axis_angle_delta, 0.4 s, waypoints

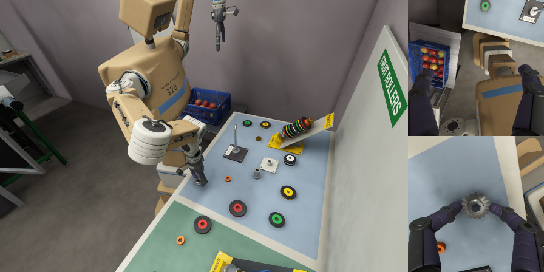R 256 -309 17, 0 0 -100, -78 62 0, 41, tips 0 -30 145, 0 28 145. L 283 200 448, 0 0 -100, 0 -100 0, 126, tips 0 75 146, 0 -74 147. Base. Camera 482 -773 704, -26 72 -65, 96 25 -11

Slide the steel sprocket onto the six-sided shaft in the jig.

right position: 0.6 1.0 6.1; rotation: 0.57 0.02 0.82 0.3; gripper: 2.6; thumb: 0.0 1.0 -0.2; index: 0.0 -1.5 -0.3
left position: 0.0 0.0 0.0
base: 0.0 0.0 0.0
